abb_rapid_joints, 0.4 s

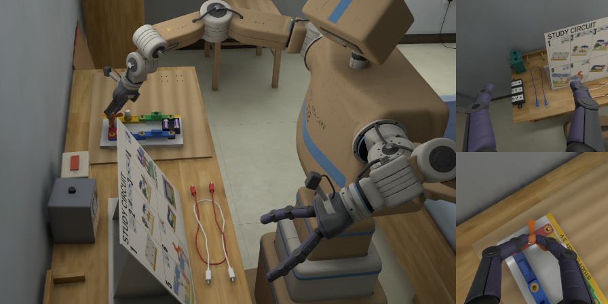R joints 102 19 -113 52 -68 -9 -111, 620 -354 88, 41 -28 -87, -57 -82 0, 8, tips 0 -13 144, 0 12 146. L joints 69 128 -28 144 -50 13 -146, 324 444 327, 81 -4 -58, -14 -98 -12, 126, tips 0 75 146, 0 -74 147. Torso joints 398. Base. Camera 532 1069 1016, -15 -78 -60, -99 15 5
T_ROB_R: MoveAbsJ [102.4,19.1,-113.2,52.4,-68.1,-8.7,-110.9], vmax, fine, tool0;
T_ROB_R: g_MoveTo 8.2;
T_ROB_R: Set_thumb [0.0,-13.1,144.5];
T_ROB_R: Set_index [0.0,11.8,145.6];
T_ROB_L: MoveAbsJ [68.5,128.1,-28.1,144.1,-50.0,13.1,-145.6], vmax, fine, tool0;
T_ROB_L: g_MoveTo 126.1;
T_ROB_L: Set_thumb [0.0,74.6,146.0];
T_ROB_L: Set_index [0.0,-74.1,146.5];
Set_torso [397.6];
Set_base [0.0,0.0,0.0];

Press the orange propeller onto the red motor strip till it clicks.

T_ROB_R: MoveAbsJ [101.0,18.8,-113.7,51.3,-66.8,-8.7,-111.3], vmax, fine, tool0;
T_ROB_R: g_MoveTo 0.0;
T_ROB_R: Set_thumb [0.0,12.9,130.4];
T_ROB_R: Set_index [0.0,-25.9,120.2];
T_ROB_L: MoveAbsJ [67.8,127.8,-27.5,144.0,-50.1,12.9,-145.3], vmax, fine, tool0;
Set_base [0.0,0.2,0.0];
